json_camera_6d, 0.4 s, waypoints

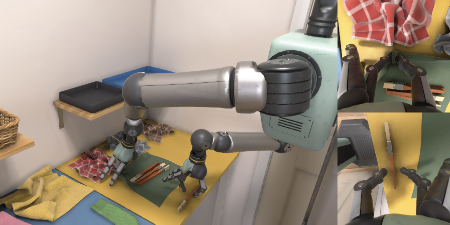R 81 301 1096, -14 88 45, -84 -35 42, 29, tips 0 -24 145, 23 103 129, 0 22 146, -23 102 129. L -205 240 1200, -31 79 53, 50 -34 80, 0, tips 0 12 146, 23 -87 142, 0 -5 147, -23 -77 145. Base. Camera 1549, 8 -91 -41
{"right": {"position": [0.081, 0.301, 1.096], "rotation": [-0.527, 0.317, -0.789, -0.838, -0.350, 0.419], "gripper": 0.029, "thumb": [0.000, -0.024, 0.145], "index": [0.023, 0.103, 0.129], "middle": [0.000, 0.022, 0.146], "ring": [-0.023, 0.102, 0.129]}, "left": {"position": [-0.205, 0.240, 1.200], "rotation": [-0.809, -0.510, 0.291, 0.499, -0.336, 0.799], "gripper": 0.000, "thumb": [0.000, 0.012, 0.146], "index": [0.023, -0.087, 0.142], "middle": [0.000, -0.005, 0.147], "ring": [-0.023, -0.077, 0.145]}, "base": [0.000, 0.000, 0.000]}

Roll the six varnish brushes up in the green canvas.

{"right": {"position": [0.079, 0.317, 1.100], "rotation": [-0.501, 0.324, -0.802, -0.854, -0.335, 0.398], "gripper": 0.029, "thumb": [0.000, -0.024, 0.145], "index": [0.023, 0.103, 0.129], "middle": [0.000, 0.022, 0.146], "ring": [-0.023, 0.103, 0.129]}, "left": {"position": [-0.205, 0.240, 1.200], "rotation": [-0.809, -0.510, 0.291, 0.499, -0.336, 0.799], "gripper": 0.000, "thumb": [0.000, -0.004, 0.139], "index": [0.023, -0.088, 0.141], "middle": [0.000, 0.014, 0.137], "ring": [-0.023, -0.077, 0.145]}, "base": [0.000, 0.000, 0.000]}
